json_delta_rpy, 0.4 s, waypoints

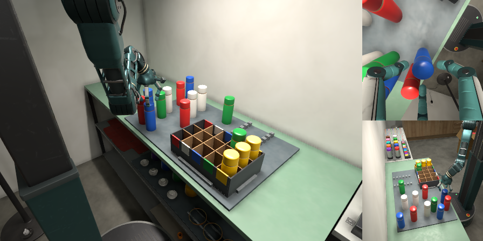R 362 303 185, 0 0 -100, -100 9 0, 69, tips 0 -43 152, 37 21 153, -37 21 153. Base. Camera -94 -522 632, 54 66 -52, 78 -63 0

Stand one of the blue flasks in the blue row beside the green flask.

{"arm": {"position": {"x": -0.8, "y": 0.2, "z": -21.3}, "rotation": {"roll": 0.0, "pitch": 0.0, "yaw": 0.5}, "grip": 0.37, "thumb": {"thumb_x": 0.0, "thumb_y": 7.4, "thumb_z": 0.0}, "index": {"index_x": -6.1, "index_y": -3.6, "index_z": 0.0}, "middle": {"middle_x": 7.1, "middle_y": -4.2, "middle_z": 0.0}}, "base": {"forward": -0.1, "left": 0.0, "turn_left": 0.0}}
